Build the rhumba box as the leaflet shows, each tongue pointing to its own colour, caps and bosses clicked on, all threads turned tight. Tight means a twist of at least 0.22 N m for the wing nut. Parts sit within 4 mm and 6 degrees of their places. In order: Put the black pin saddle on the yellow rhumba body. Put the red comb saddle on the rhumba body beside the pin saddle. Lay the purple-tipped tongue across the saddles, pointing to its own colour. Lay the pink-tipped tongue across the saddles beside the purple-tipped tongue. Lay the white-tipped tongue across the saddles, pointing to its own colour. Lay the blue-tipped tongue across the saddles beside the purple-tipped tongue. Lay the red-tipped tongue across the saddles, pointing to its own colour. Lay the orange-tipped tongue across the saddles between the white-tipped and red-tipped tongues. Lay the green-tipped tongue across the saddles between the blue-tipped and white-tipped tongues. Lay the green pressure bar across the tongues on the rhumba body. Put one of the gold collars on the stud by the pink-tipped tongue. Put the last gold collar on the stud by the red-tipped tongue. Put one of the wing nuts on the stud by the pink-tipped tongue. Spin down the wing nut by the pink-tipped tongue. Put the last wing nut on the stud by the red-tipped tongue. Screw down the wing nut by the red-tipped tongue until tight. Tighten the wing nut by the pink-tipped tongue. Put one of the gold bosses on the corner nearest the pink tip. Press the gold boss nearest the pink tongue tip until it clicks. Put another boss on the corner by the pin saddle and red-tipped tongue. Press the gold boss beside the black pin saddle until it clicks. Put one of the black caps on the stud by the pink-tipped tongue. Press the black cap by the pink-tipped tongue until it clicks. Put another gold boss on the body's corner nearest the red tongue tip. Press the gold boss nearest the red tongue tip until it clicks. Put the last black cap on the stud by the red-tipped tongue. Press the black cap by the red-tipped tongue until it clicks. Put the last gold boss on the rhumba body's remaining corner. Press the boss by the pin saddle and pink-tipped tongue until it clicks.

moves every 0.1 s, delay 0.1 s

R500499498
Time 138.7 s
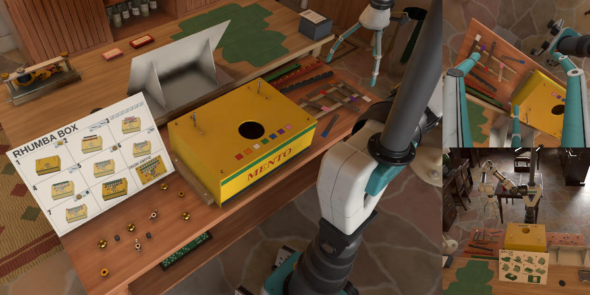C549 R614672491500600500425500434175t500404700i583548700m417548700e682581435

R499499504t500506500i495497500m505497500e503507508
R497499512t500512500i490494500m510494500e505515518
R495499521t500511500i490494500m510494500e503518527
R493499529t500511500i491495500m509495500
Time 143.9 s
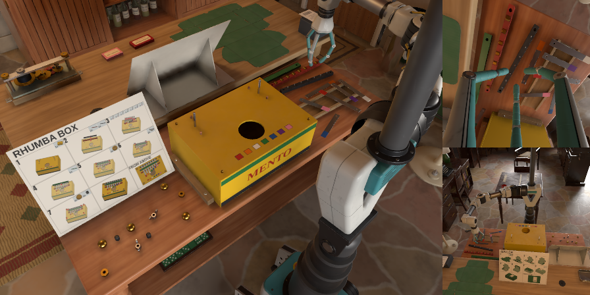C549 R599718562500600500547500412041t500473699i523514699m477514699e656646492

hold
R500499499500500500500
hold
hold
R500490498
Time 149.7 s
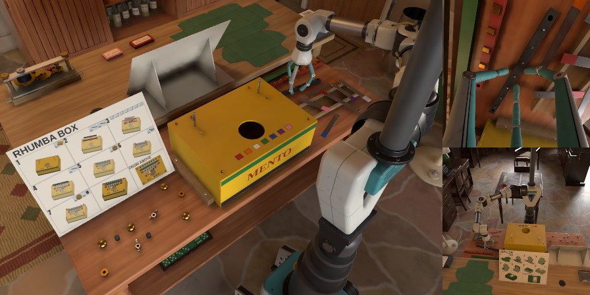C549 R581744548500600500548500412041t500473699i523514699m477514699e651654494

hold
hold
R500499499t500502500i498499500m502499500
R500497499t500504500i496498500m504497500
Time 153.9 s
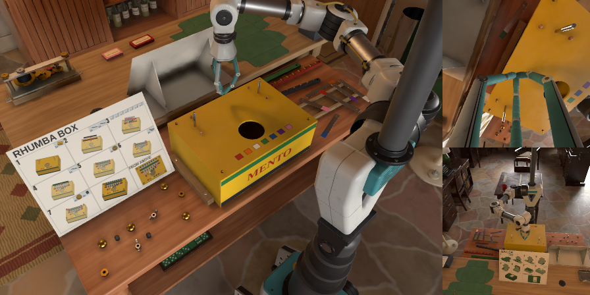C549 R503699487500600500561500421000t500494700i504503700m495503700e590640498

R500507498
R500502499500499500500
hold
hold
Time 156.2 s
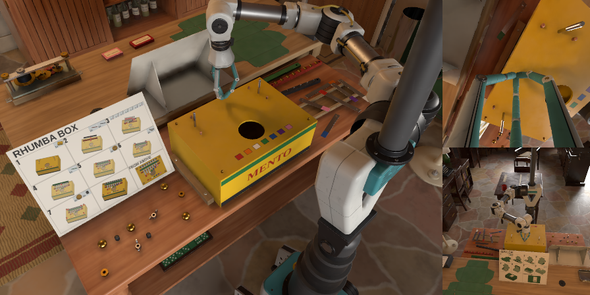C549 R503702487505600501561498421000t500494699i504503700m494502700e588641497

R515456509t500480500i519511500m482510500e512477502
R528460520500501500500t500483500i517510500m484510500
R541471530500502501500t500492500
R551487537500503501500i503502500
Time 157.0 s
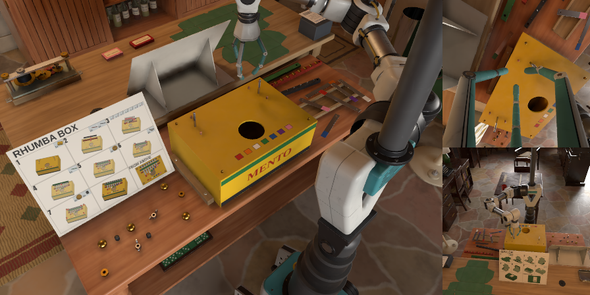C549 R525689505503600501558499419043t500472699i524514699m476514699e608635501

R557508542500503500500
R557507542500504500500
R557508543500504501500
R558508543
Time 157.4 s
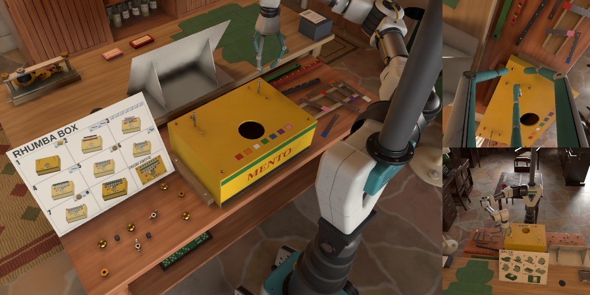C549 R543692518502600501555499416041t500473699i523513699m476514699e625637501

R558509542500503501500
R557511541500503501500
R556516541500504500500e539505489
R553525539500503500500
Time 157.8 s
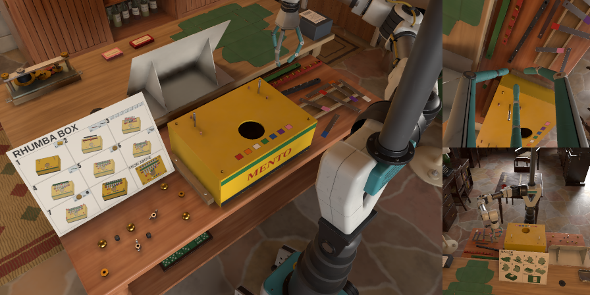C549 R559695530501600500552500415041t500473699i523513699m476514699e640640498

R549534536500503500500
R542544530
R535554525501502500500
R525561517
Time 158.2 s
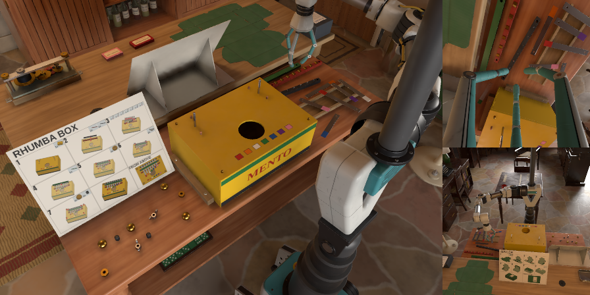C549 R576707543500600499550499413041t500473699i523513699m476514699e649642495

R517565511
R509561505
R505553502
R502540500
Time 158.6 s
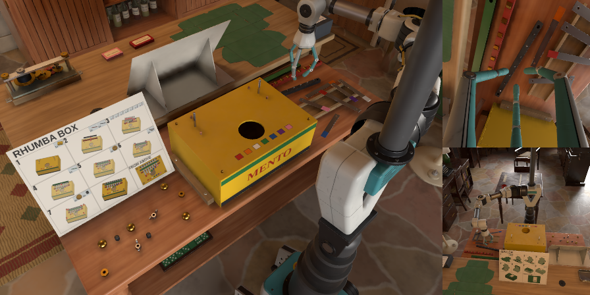C549 R581727548501600500549499413041t500473699i523513699m476514699e652648494

R500527499
R500515498500500501500
hold
hold
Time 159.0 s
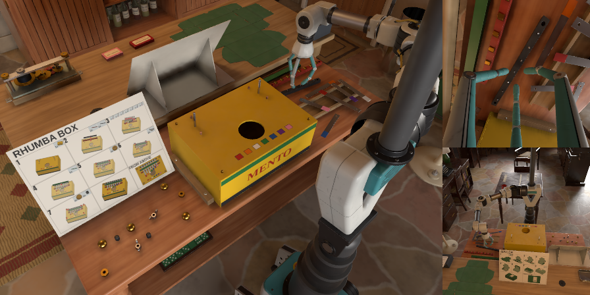C549 R582736548501600500549500413041t500473699i523513699m476514699e652651494

hold
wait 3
R499506499
R499513499501501500500
R498519499
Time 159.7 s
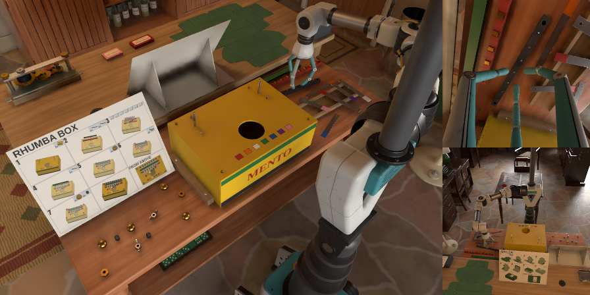C549 R582737548500600500549500413041t500473699i523513699m476514699e652652494

R499520499
R499518499
R500514498
R500508499500500500500
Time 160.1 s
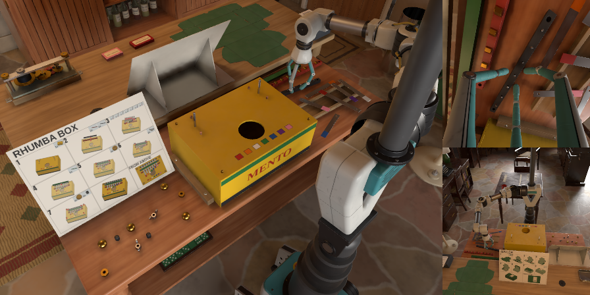C549 R581743548500600500548500412041t500473699i523513699m476514699e651654494

hold
hold
R500499498
hold
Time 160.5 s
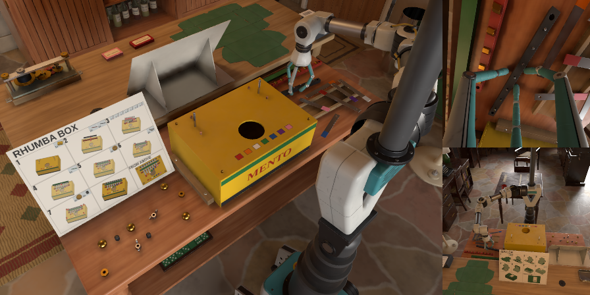C549 R581745548500600500548500412041t500473699i523513699m476514699e651655494

hold
Rt500504500i496498500m504498500
hold
Rt500504500i496498500
Rt500504500i496498500m503498500
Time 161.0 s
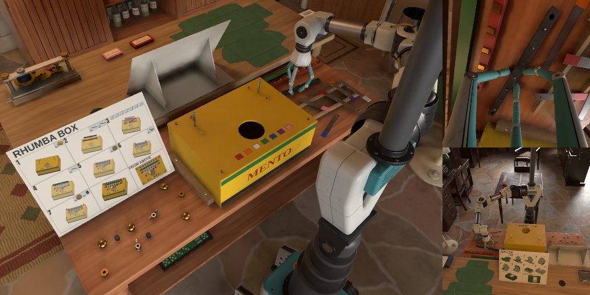C549 R581746548500600500548500412034t500477699i520512699m479512699e651655494

Rt500504500i496498500m503498500
Rt500504500i496498500m503498500
Rt500504500i496497500m503498500
Rt500499500i501500500m503498500
Ri501500500m504498500
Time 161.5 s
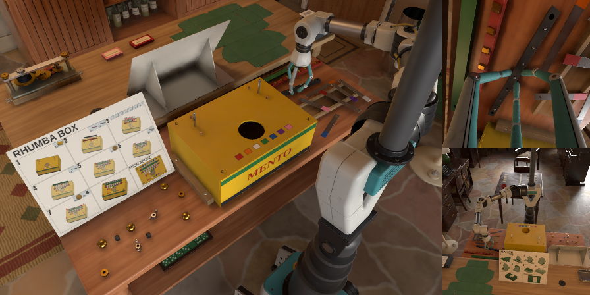C549 R581745548500600500548500412024t500481700i515510700m484510699e651655494

Rm504497500
Rm504497500
Rm504497500
Rm504497500
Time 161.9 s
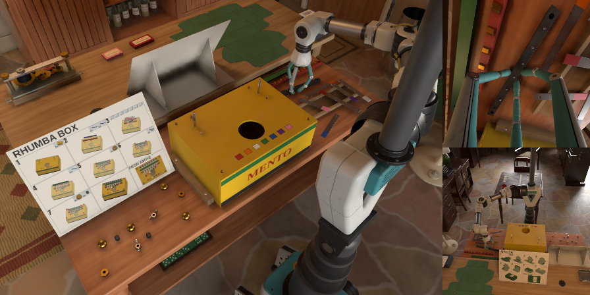C549 R581745548500600500548500412023t500479699i516510700m487508700e651655494

Ri498499499m502498499
Rt500509497i489493496m510493495
Rt500517494i480488492m518488491
Rt500522492i478486490m522485489
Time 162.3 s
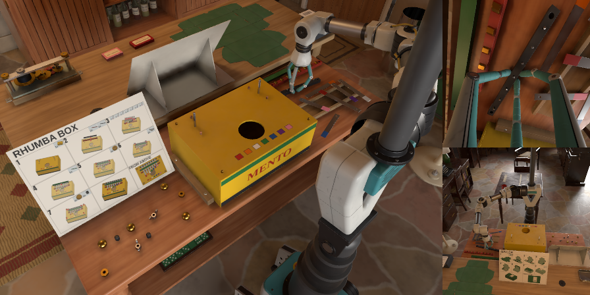C549 R581746548500600500548500412018t500480699i512508698m491507699e651655494

Rt500522492i486488493m515485492
Rt500522493i488487494m513483493
Rt500520494i488486494
Rm512482492
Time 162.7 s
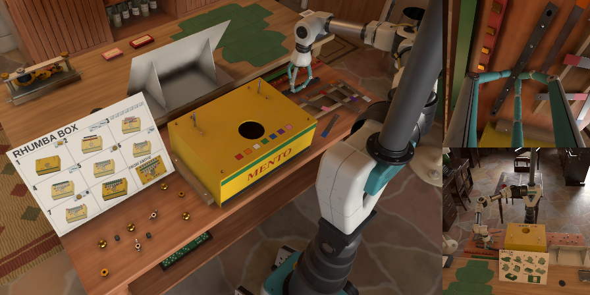C549 R581746548500600500548500412010t500481698i506506696m497507697e651655494

hold
Rt500521493i489486493m511481492
hold
Ri490485494m510480493
R500494499
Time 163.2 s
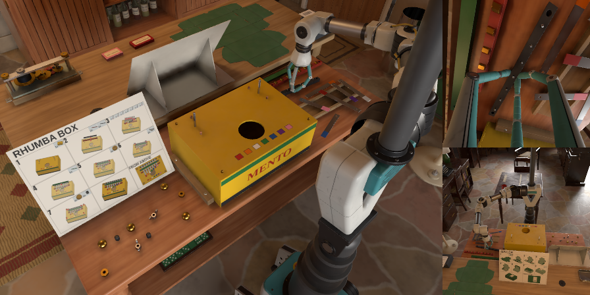C549 R581746548500600500548500412010t500480699i506505697m497505697e651655494

R500487499e499494501
R500480499i491486494m508480492
R500474498
R499473498t500523492i492486494
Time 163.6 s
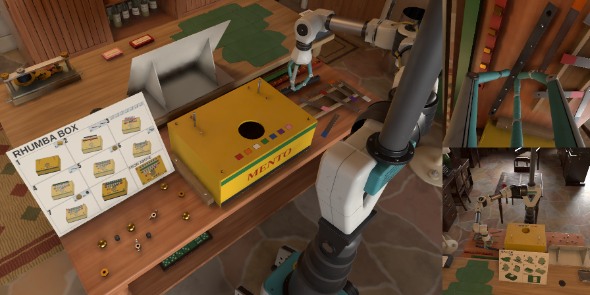C549 R581743548500600500548500412009t500480699i506504697m496505698e651653494

R499477498i493486494m507480493
R499484499
R500491499i494486495m506479493
hold
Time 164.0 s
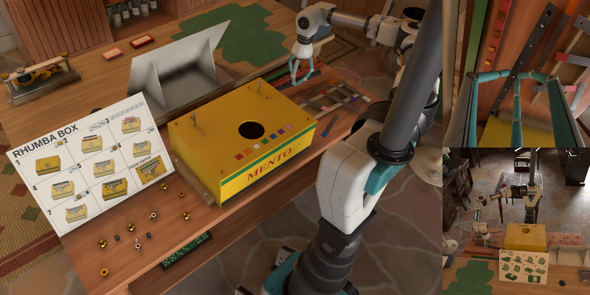C549 R581736548500600500548500412009t500479699i506504697m496504697e652651494

hold
Ri495485495m506481494
hold
hold
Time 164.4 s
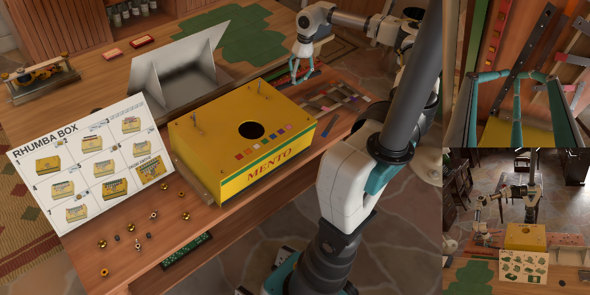C549 R581736548500600500548500412010t500479699i506504697m496504697e652651494

R500488498
R500476498
R499460498
R498447497
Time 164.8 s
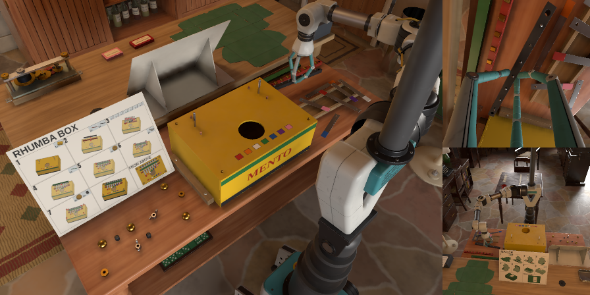C549 R581733548500600500548500412010t500479699i506504697m496504697e652650494

R495438495
R490432491
R482432484500499500500
R473436477
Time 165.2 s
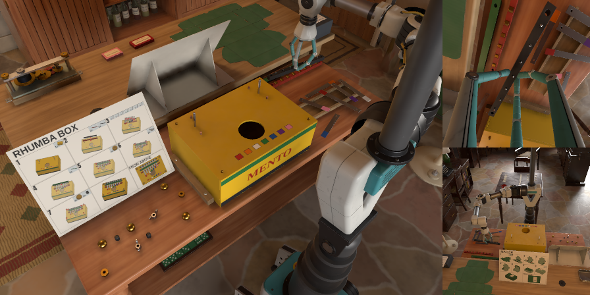C549 R579714547500600500548500412010t500479699i506504697m496504697e652646494

R463445469500498499500e478483508
R456455463500498499500
R450467458500498499500
R446477455500497500500t500525491i496484495m505481494
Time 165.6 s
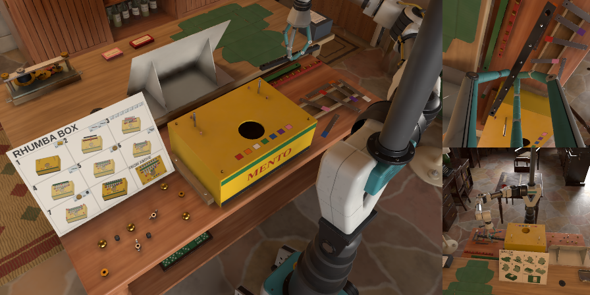C549 R570698539500600500549500413010t500479699i506504697m496504697e647641496

R444485454
R443490453499497500500
R443492452
R442493452499497500500e455495507
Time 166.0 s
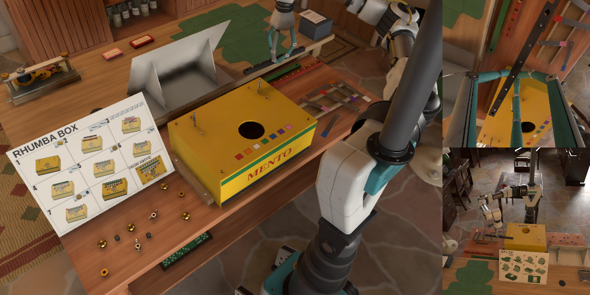C549 R551692524500600500552500415010t500479699i506503697m496504697e636638499

R442493452500497500500
R442492452
R442493452500497500500
R442493452500497501500
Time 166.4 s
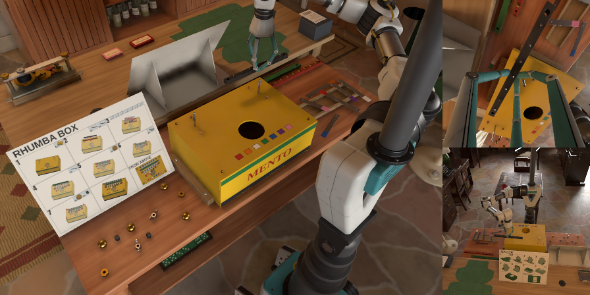C549 R533691509501600500554500416010t500479699i506503697m496504697e621637501

R442493453500497501500
R443495453
R446505455500498500500
R451517459500498500500
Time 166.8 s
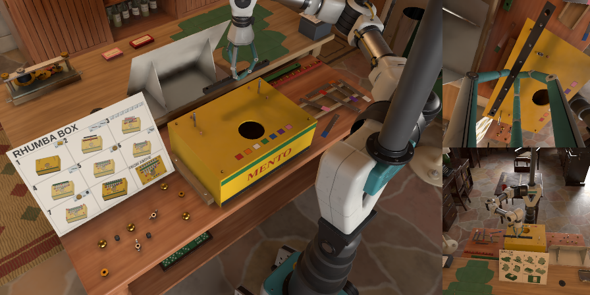C549 R515689495500600500557500418010t500479699i506503697m496504697e603635500

R464531469500498500500
R477537480
R489534489
R496526495
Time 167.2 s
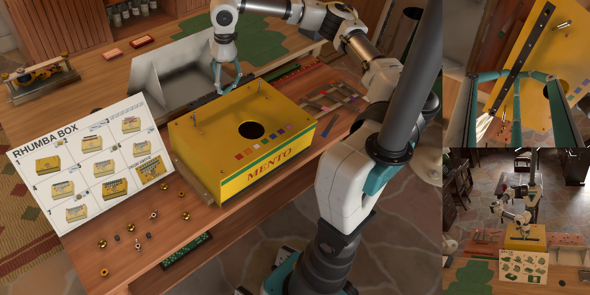C549 R503698486501600500558499419010t500479699i506503697m496504697e590638498

R499515497
hold
hold
hold
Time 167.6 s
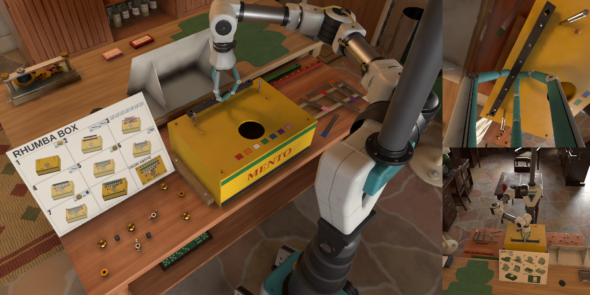C549 R503704485500600500558500419010t500479699i506503697m496504697e590642498

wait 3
R500502498501501500500e500498500
R500505498
R500508498
R500508499500501500500
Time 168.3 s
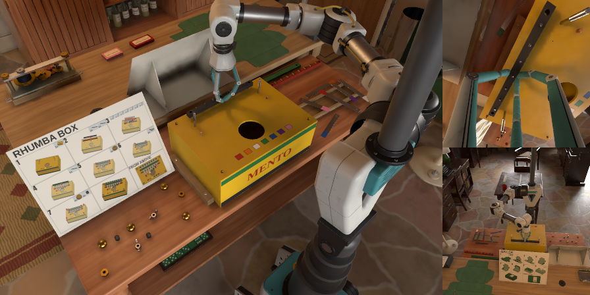C549 R503705485500600501558500418010t500479699i506503697m496504697e590641498

R500509499
R500508499
hold
hold
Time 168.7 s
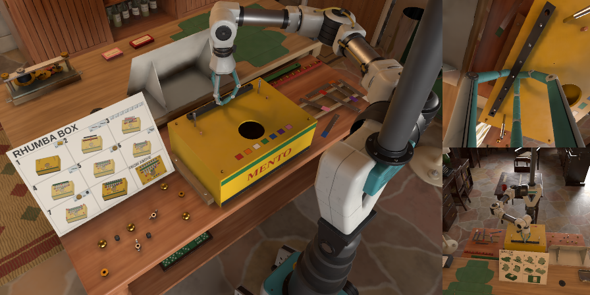C549 R503708485500600500557500418010t500479699i506503697m496504697e590643498

hold
hold
hold
Rt500513496i498493498m503492498
Rt500500501i500500501m500500501
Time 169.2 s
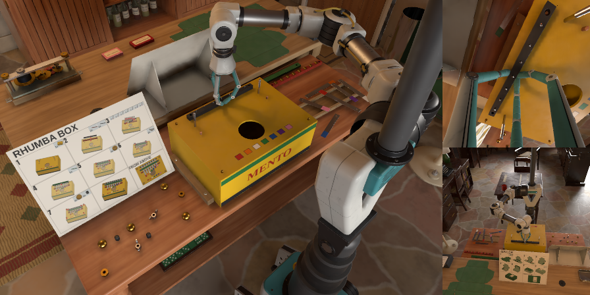C549 R503708485500600500557500418010t500479699i506503697m496504697e590643498

Rt500499500i501500500m499500500
Rt500499500i502500500m498500500
R500500499t500499499i502500499m498500499
Rt500498500i503501500m497501500
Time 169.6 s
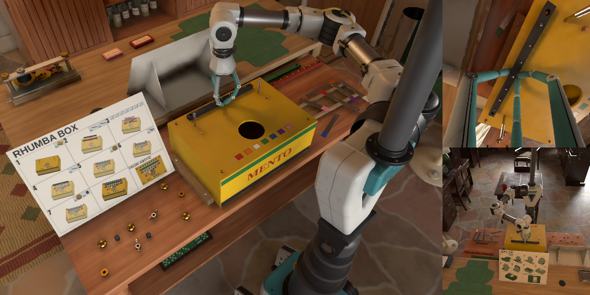C549 R503708485500600500557500418014t500476699i508505697m495506698e590643498

Rt500494500i511506501m489505501
Ri511506502m486506501
Rt500495500m489505501
Rt500499500i503502501
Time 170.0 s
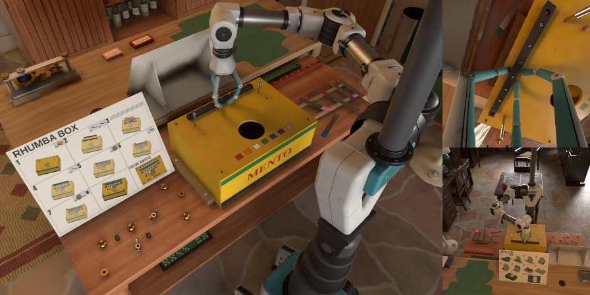C549 R503709485500600500557500418032t500471699i517510698m485510698e590643498

R500493498m498501501
R500484498t500504501i501501501
R502469500
R505454504t500505500
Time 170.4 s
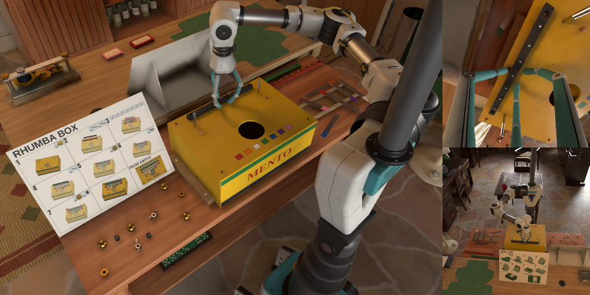C549 R503706485500600500557500418038t500472700i521512699m479512700e590642498

R514448513t500515496i482490494m518489494
R525452525t500502500i501500500m499500500
R537468537i505503501m495503501
R545486545
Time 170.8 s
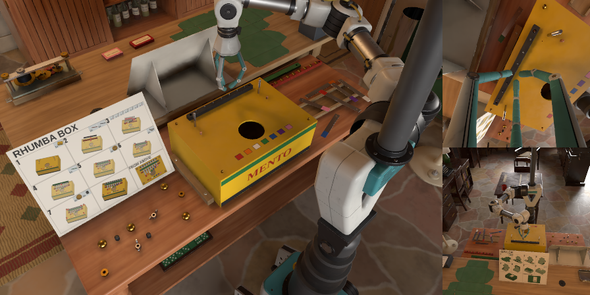C549 R507692490500600500557500418024t500479699i515509698m485509698e593636498

R549502550
R550513551
R550518551
R550520551500499500500
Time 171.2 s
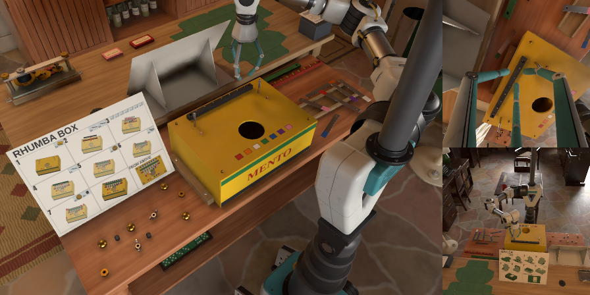C549 R520691504500600500557500418035t500476700i521512699m479512699e608636501

R550520551
R550520551
R550520551
R550521551e535506496
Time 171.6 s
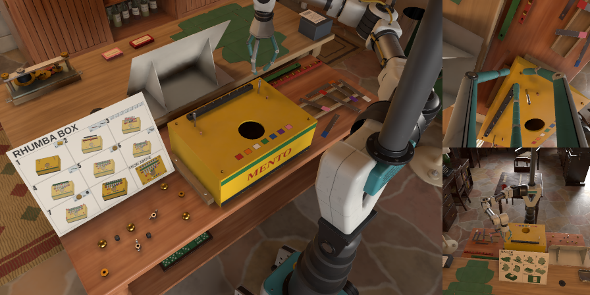C549 R538699522500600500558500418035t500476700i521512699m479512699e622640501

R550520552
R551520551501499500500
R550520551
R550520551
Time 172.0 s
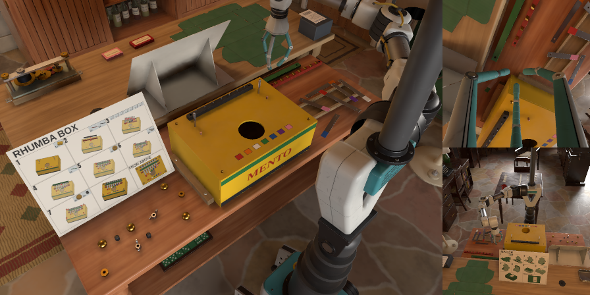C549 R553706539500600500558500419035t500476700i521512699m479512699e632642500

R550520551
R550520551
R551520551
R550521551
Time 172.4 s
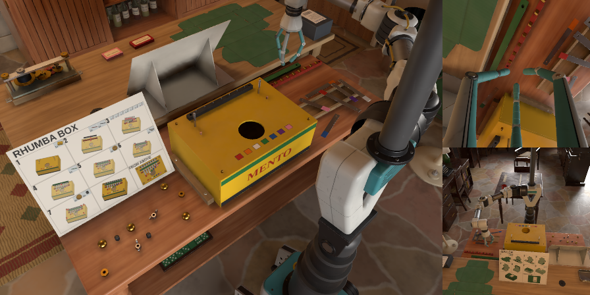C549 R569712556500600499559500419035t500476700i521512699m479512699e638644499

R548525549
R544533545
R536541536501499499500
R525545524
